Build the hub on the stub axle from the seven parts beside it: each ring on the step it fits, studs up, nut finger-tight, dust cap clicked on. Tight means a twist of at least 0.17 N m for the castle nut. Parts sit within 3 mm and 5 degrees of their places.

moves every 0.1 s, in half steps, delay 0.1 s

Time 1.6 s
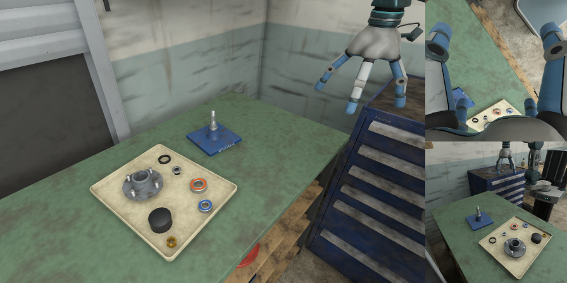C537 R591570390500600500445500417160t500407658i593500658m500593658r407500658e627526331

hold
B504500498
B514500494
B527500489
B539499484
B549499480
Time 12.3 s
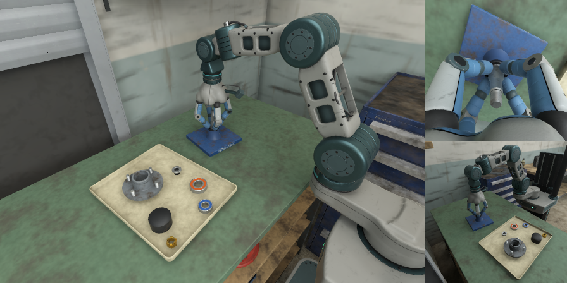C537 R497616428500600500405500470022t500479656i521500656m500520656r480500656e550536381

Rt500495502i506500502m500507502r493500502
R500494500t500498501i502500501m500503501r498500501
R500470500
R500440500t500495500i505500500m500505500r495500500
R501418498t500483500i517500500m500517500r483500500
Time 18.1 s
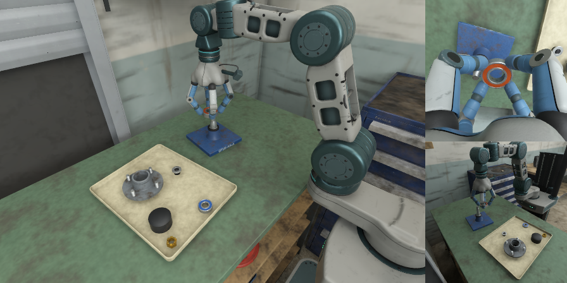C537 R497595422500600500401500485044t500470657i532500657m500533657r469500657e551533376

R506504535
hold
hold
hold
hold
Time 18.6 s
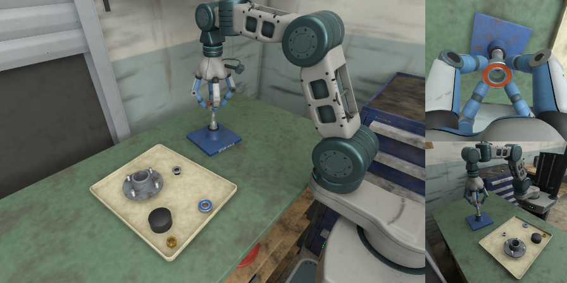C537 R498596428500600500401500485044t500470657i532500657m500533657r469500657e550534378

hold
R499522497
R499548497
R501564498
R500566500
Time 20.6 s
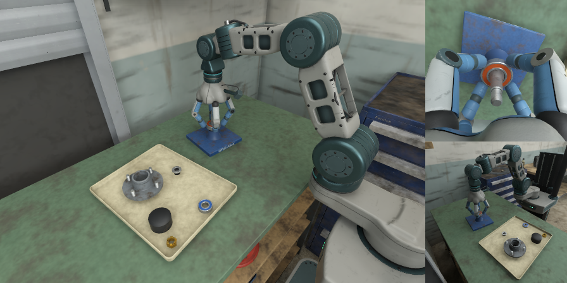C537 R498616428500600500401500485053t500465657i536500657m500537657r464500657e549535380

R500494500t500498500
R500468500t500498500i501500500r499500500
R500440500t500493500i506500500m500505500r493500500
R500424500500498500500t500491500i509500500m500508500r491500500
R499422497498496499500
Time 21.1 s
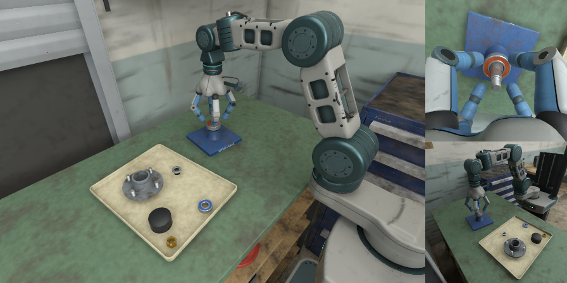C537 R498605428500600501401500485065t500457657i542500657m500542657r458500657e551534378

R487444484498492499500
R471470465500490500500
R450492441500488500500
R437504425500488500500
R433514419500488500500
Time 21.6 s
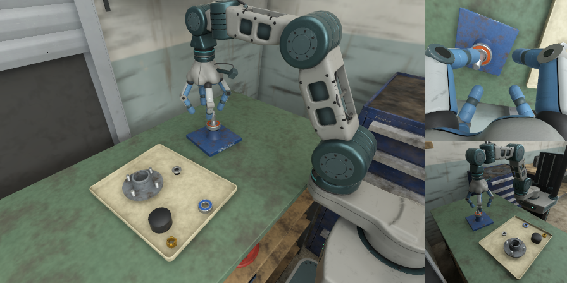C537 R488597417500600500403500476073t500454657i546500657m500546657r454500657e546534373

R431520419500488500500
R431524419500488500500
R431526419500488500500
R433526419500488500500
R432526421500488500500
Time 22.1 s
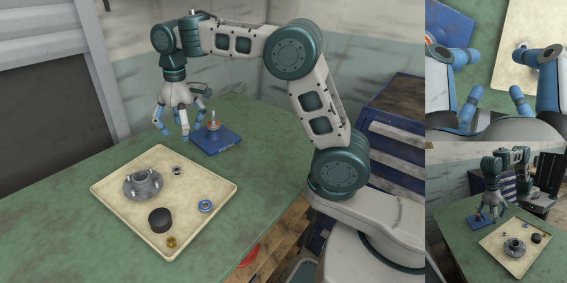C537 R470603395500600500406500465073t500454657i546500657m500546657r454500657e535537365

R432528421500488500500
R433530419499490502500
R435530420499490502500
R437528425499488502500
R447522438500488500500
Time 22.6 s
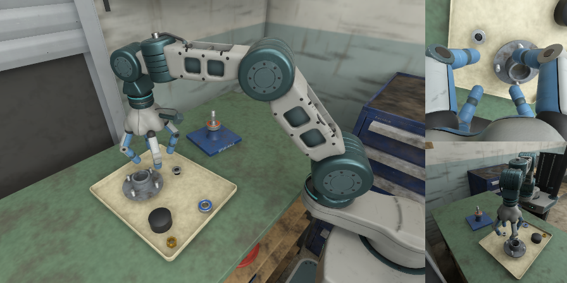C537 R452611374500600500410500456073t500454657i546500657m500546657r454500657e522544356

R462516455500488500500
R481510477
R494504493
hold
hold
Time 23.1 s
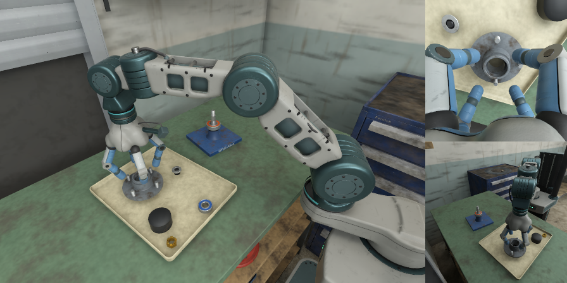C537 R447614368501600500413501451073t500454657i546500657m500546657r454500657e517548353

hold
hold
R499498502
hold
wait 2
R500526500t500504500i495500500m500495500r505500500
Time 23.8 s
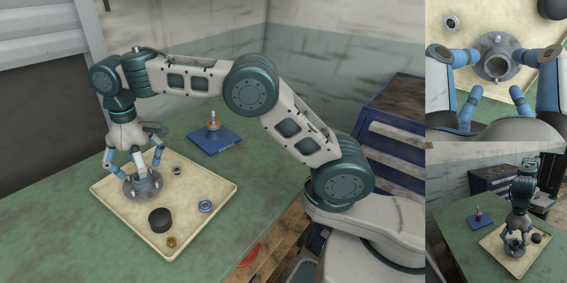C537 R447613368500600500413500451073t500454657i546500657m500546657r454500657e517548353

R501550498
R501552498t500504500
R501534498t500505499i492500498m500492498r508500498
R500516500t500500501i499500500m500499500r501500500
Rt500506499i490500498m500491498r509500498
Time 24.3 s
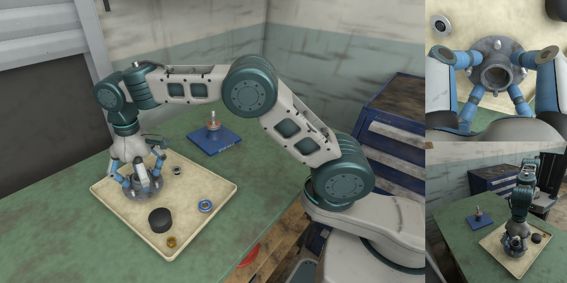C537 R447623368501600500413500451060t500460657i539500657m500539656r462500656e516549353

R500500500t500499501i503500501m500503501r497500501
hold
Ri505500501r495500501
hold
Rt500506500i495500500m500496500r504500500
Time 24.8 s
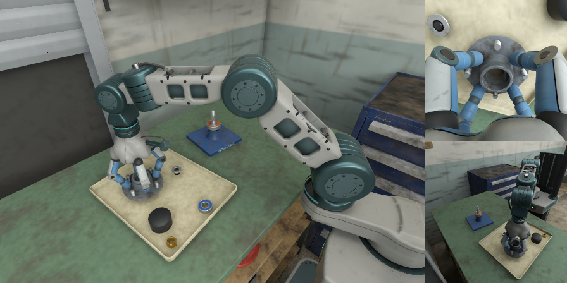C537 R446623368500600500413500451062t500459658i541500657m500541657r459500657e516549353

Ri495500500
Rt500506500i495500500
Rt500501499i495500500m500496500r504500500
Ri499500500m500496500r504500500
Rt500506498i493500498m500494498r506500498
Rt500518494i476500490m500478491r522500491
Rt500527488i462500480m500464481r536500481
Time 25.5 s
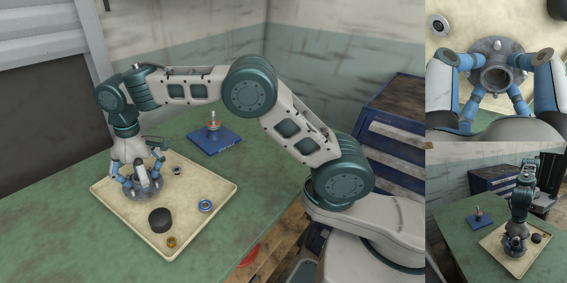C537 R447623368500600500413500451051t500466657i535500657m500535657r465500657e516549353

Rt500529486i458500476m500459477r541500477
Rr540500478
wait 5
R501496498
hold
hold
R505472504
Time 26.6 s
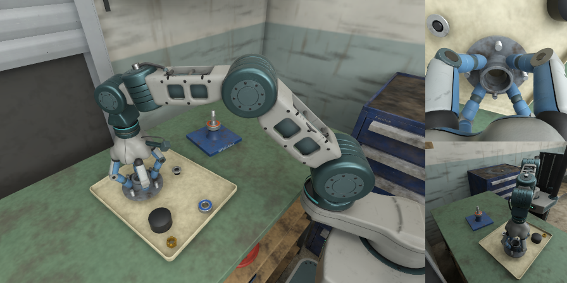C537 R447624368500600500413500451048t500467657i534500657m500534657r466500656e516548353

R512448513
R527430535
R545424555
R557430568
R562438572
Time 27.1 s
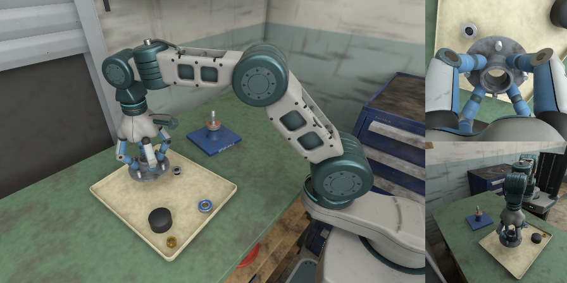C537 R455609378500600500413500451048t500467656i534500657m500534657r466500656e524542358

R563448573
R565450575500500500500
R565452575
R566454576
R566458578
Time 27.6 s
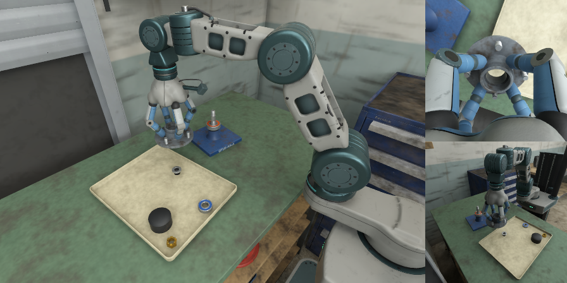C537 R472597398500600500413500451048t500467656i534500657m500534657r466500656e537536366

R566460578
R566464578e543498549
R566466578e544500552
R568472579e539502543
R563482573
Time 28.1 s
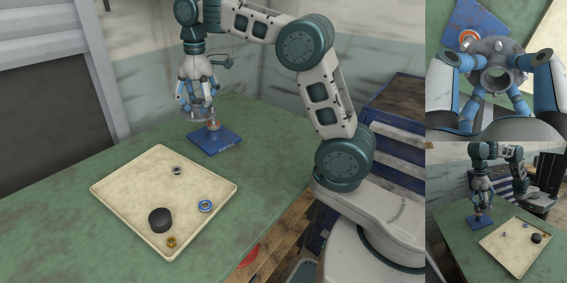C537 R490589419500600500413500451048t500467656i534500657m500534657r466500656e548535378

R547496555
R534506539
R517506517
R507498505
hold
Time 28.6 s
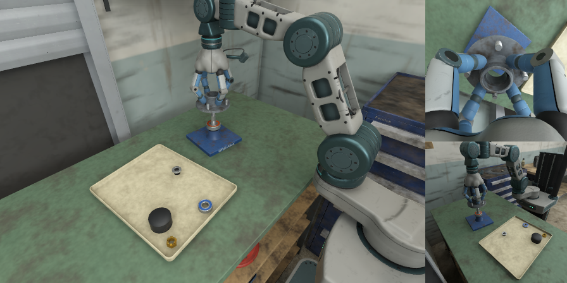C537 R498590428500600500413500451048t500467656i534500657m500534657r466500656e552536382

hold
Rt500527488
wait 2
R501494496
hold
R501494498
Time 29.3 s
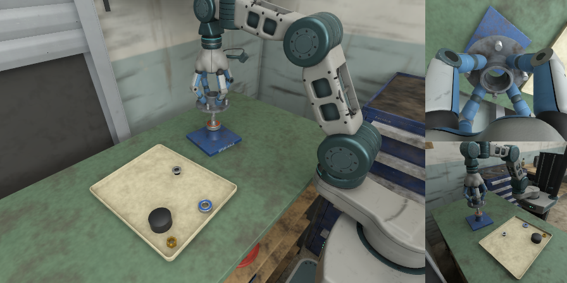C537 R498590428500600500413500451048t500467657i534500657m500534657r466500656e552535382

hold
hold
R503516499
R503540499
R503556499
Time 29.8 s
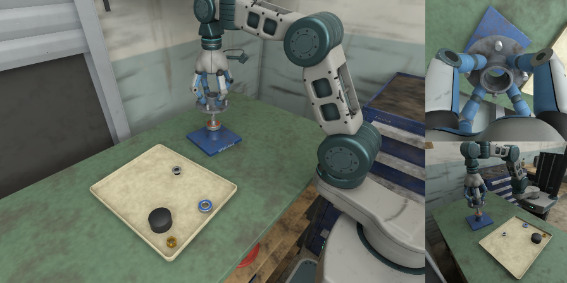C537 R498594428500600500413500451048t500467657i534500657m500534657r466500656e553535382

R501556498
R501544498
R501528498
R501518498
R501512498
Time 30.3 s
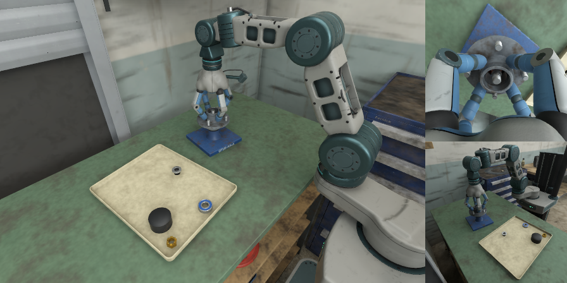C537 R498607428500600500413500451048t500467657i534500657m500534657r466500656e553535382

R502512501
R503510499
hold
R501502498
hold
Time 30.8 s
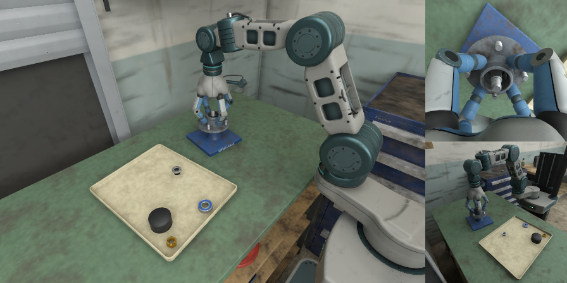C537 R498610428500600500413500451049t500467657i534500657m500534657r466500657e553535382

hold
R500504500t500514495i478500491m500478491r522500491
R500500500t500501500i501500500m500501500r501500500
Rt500498500i502500500m500502500r498500500
Rt500498500i502500500m500502500r498500500
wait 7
R500470500
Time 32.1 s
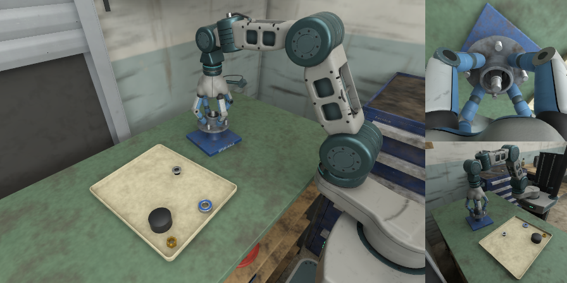C537 R498610428500600500413500451054t500464657i537500657m500537657r463500657e553536382

R500442500t500499500i496500500m500496500r505500500
R500432494500504500500m500491500r499500500
R500440485500508500500m500491501
R497460460500510500500i496500501m500496501
R496480434500510500500t500499500i496500500m500497500
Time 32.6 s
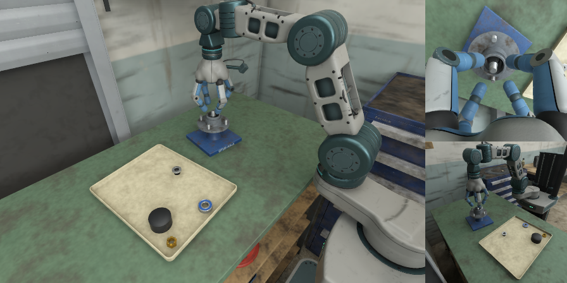C537 R497595424500600500411500455047t500463657i532500657m500529658r462500657e554533379

R494502412500510500500i496500500
R494516401498512499500t500509497i486500494m500484493r515500495
R493524398498512499500t500504500i498500500m500499500r504500500
R493528398498510499500i497500499m500498499r502500500
R494532401500510500500t500509497i484500493m500486494r515500495
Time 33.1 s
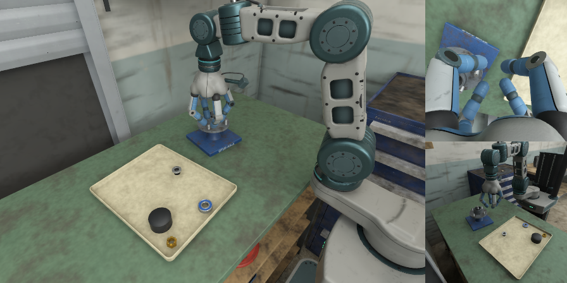C537 R496600398500600500406500465037t500467657i525500656m500523656r468500656e559528365

R494536401500512500500t500502501i503500502m500505502r501500502
R494536401498512499500t500501501r500500502
R494538403498510499500t500499503r496500504
R494538403498510499500t500506498i493500497m500492497r509500497
R496540403500510500500t500515493i476500488m500476488r524500488
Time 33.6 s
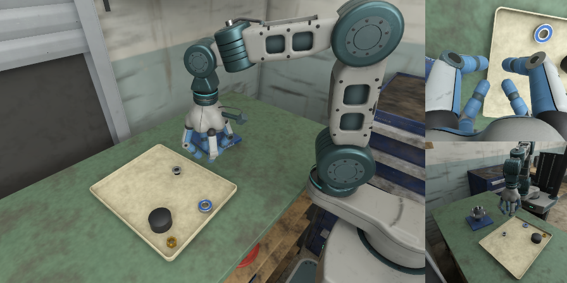C537 R494610372500600500403500475034t500472657i525500657m500525657r474500657e561526355

R495538405500510500500t500500501i503500501m500503501r498500501
R495538410498510499500t500495503
R496530425498510499500
R498522445499510502500r494500502
R499512471499508502500
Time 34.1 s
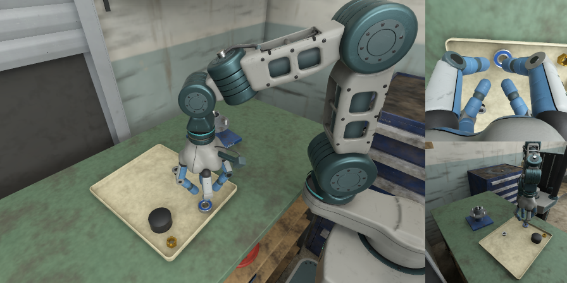C537 R492619351500600500401500484035t500473657i527500657m500527657r473500657e559526347

hold
R500500500
hold
R500502500
R500522500
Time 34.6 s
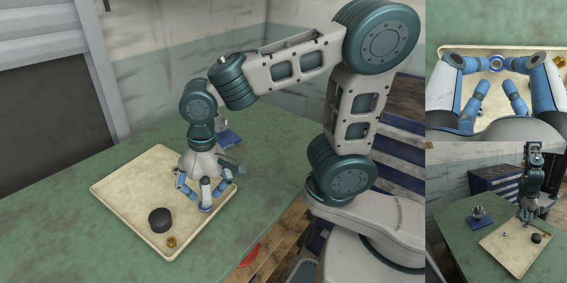C537 R492619349500600500401500486036t500473657i527500658m500528658r472500657e559526347

R500540500
R500540500
R500528500
R502514501
hold
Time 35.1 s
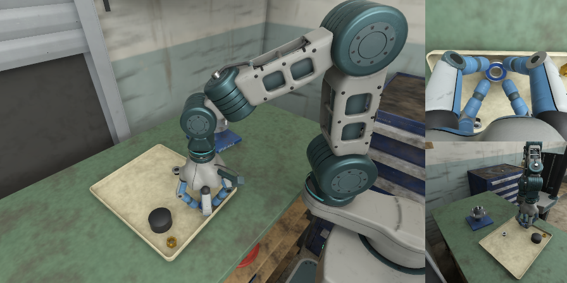C537 R492628349500600500401500486036t500472657i527500658m500528658r472500657e555527347

R500500500
hold
Rt500505500i495500500m500495500r505500500
hold
Rt500505500i494500500m500495500r505500500
Rt500504498i491500496m500492496r508500497
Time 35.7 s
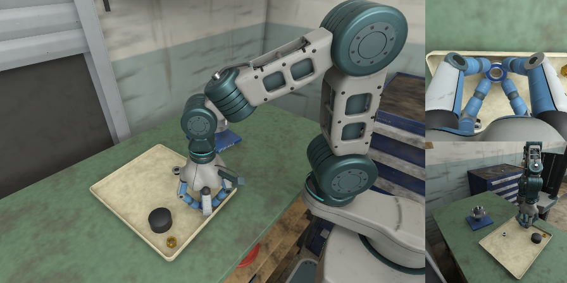C537 R492627349500600500401500486031t500476658i525500658m500525658r475500658e555526347

Rm500492496
Ri493500496
Rt500504499i494500498m500494498r506500498
Rt500504499i493500498m500494498r506500498
Rt500504498i492500497m500493497r507500497
Rt500504498i491500496m500491496r508500496
Rt500505498i490500496m500490496r510500496
R501500503t500506498i489500495m500489495r511500495
R501480507t500507497i488500494m500488494r512500494
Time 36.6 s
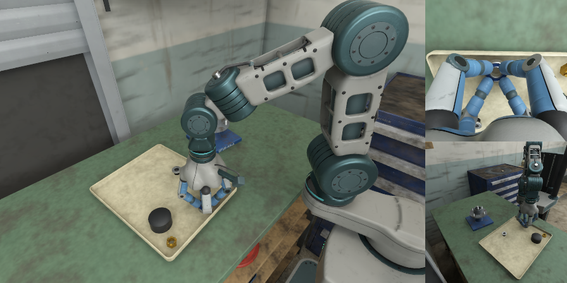C537 R492627349500600500401500486021t500480656i519500656m500520656r480500656e556526347

R501456518i486500493m500487493r513500493
R503440542t500508496i485500493m500485493r514500493
R503438568t500509496i484500492m500484492r515500492
R504442586t500510495i483500491m500483491r517500491
R506448593i482500490m500482491r518500491
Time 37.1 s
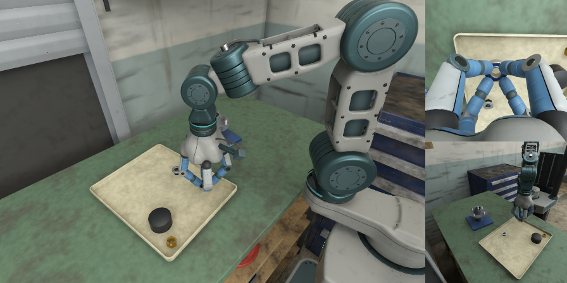C537 R493613363500600500401500486021t500480656i519500656m500520656r480500656e561526351

R506454597t500511494i481500489m500481490r519500490
R506456599t500512494i480500489m500480489r520500489
R504460598t500513493i479500487m500479488r521500488
R506462599i477500487m500478487r522500487
R506464599t500514492i476500486m500477486r523500486
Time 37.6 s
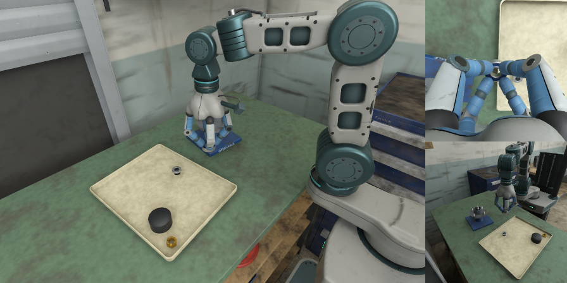C537 R495601389500600500401500486020t500480656i519500656m500520656r480500656e561527360

R507466600t500515492i475500485m500476486r524500486
R507470602t500516492m500475485r525500485
R504474603t500516491i473500483m500474484r526500484
R505480601t500517491i472500483m500473483r527500483
R505488595t500518490i471500482m500472482r528500482
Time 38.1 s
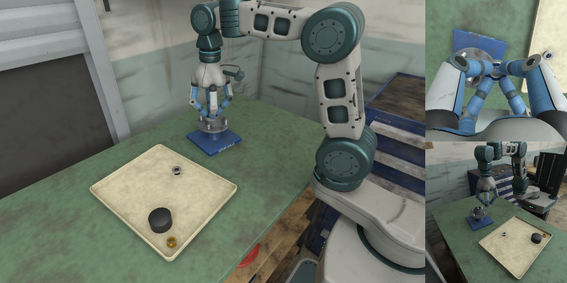C537 R497593416500600499401500486020t500480656i519500656m500520656r480500656e555531374

R504500575i470500480m500471481r529500481
R503512551t500519489m500470480r530500480
R501510524t500520489i468500479m500469480r531500480
Rt500521488i468500478m500468479r532500479
Ri467500477m500467478r533500478
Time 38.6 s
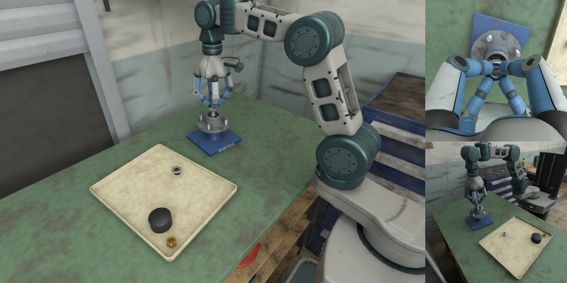C537 R498595428500600500401500486020t500480656i519500656m500520656r480500656e552535381

R498500499t500522487i466500476m500466477r534500477
Rt500523486i465500475m500465475r535500475
R498502499i464500474m500464475r536500475
R499506497
R501510498
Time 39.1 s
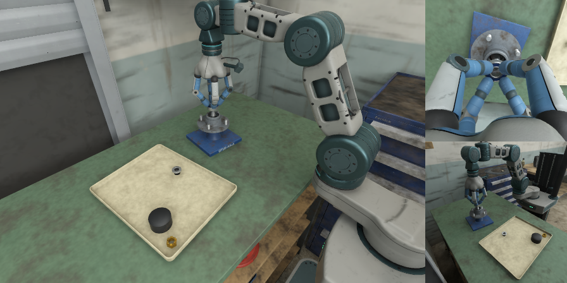C537 R497595428500600500401500486020t500480656i519500656m500520656r480500656e552535381

R501510498
R500510500
R500510500
R500512500
R502510501
